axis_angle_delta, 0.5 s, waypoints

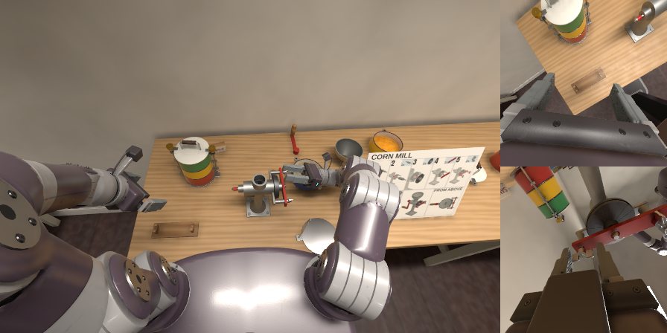R 453 -166 168, 3 98 22, -96 -2 26, 44. L 302 257 341, 42 -12 -90, -65 -73 -21, 94. Base. Head -3 56. Camera 13 -4 865, 56 -3 -83, -5 -100 0

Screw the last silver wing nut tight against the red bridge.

right position: 0.1 0.0 0.0; rotation: 0.03 -1.00 0.01 6.5
left position: -0.1 0.0 0.0; rotation: -0.63 -0.75 -0.22 0.1
base: 0.0 0.0 0.0
